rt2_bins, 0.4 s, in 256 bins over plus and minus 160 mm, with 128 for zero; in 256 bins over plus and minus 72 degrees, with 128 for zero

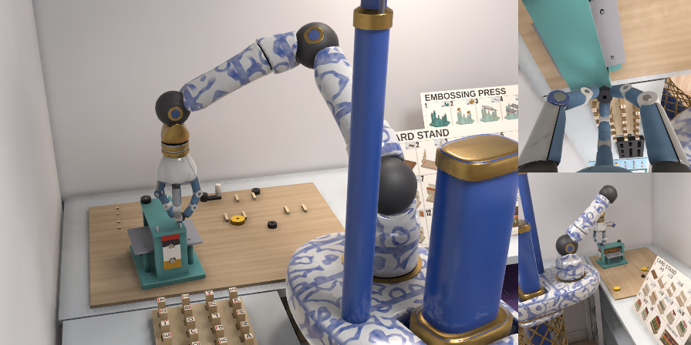R 424 287 182, 0 1 -100, -83 -56 -1, 19, tips 0 -18 146, 15 9 146, -15 8 146. Base. Camera -883 790 935, 80 -43 -43, -48 -88 -1

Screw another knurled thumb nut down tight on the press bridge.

0 128 128 119 127 128 128 248 128 128 128 128 128 128 128 128 128 128 128 128
